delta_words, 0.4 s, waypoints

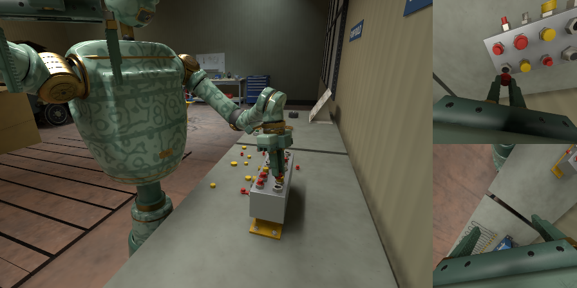R -201 12 313, 0 100 0, 88 0 47, 110. L 178 317 607, 11 98 -18, 79 2 61, 18. Base. Camera 1395, -1 34 94, 100 4 0

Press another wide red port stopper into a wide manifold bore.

R right 0 tipaway 0 L down 14 near 2 close 18 B500500500
